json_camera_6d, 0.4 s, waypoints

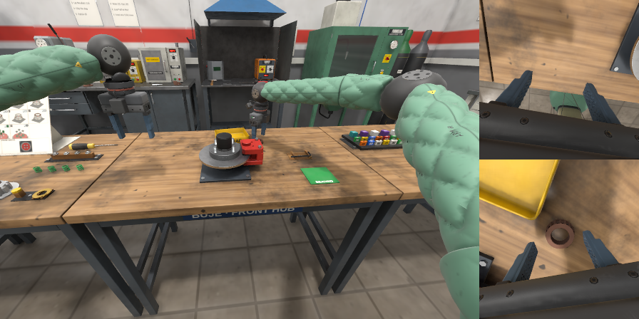R 98 -125 893, 0 85 53, 64 -41 66, 72. L -319 -79 540, 0 85 53, 100 -2 3, 80. Base. Head -6 31. Camera 409, 0 -85 -53
{"right": {"position": [0.098, -0.125, 0.893], "rotation": [-0.772, -0.338, 0.538, 0.636, -0.407, 0.655], "gripper": 0.072}, "left": {"position": [-0.319, -0.079, 0.540], "rotation": [-0.036, -0.527, 0.849, 0.999, -0.017, 0.033], "gripper": 0.080}, "base": [0.000, 0.000, 0.000], "head": [-0.101, 0.545]}

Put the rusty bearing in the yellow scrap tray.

{"right": {"position": [0.099, -0.103, 0.908], "rotation": [-0.772, -0.333, 0.542, 0.636, -0.402, 0.659], "gripper": 0.072}, "left": {"position": [-0.319, -0.079, 0.540], "rotation": [-0.036, -0.528, 0.848, 0.999, -0.015, 0.033], "gripper": 0.080}, "base": [0.000, 0.000, 0.000], "head": [-0.101, 0.545]}
